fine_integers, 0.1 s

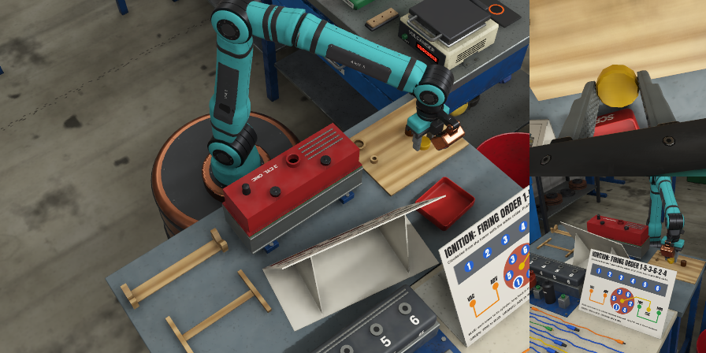R 629 291 93, 1 0 -100, 4 100 0, 40. Camera 1324 -680 1553, -49 31 -81, 61 79 -7
62890,29079,9342,628,31329,11,4039

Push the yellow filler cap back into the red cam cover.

61557,25457,14611,622,31355,-21,3082
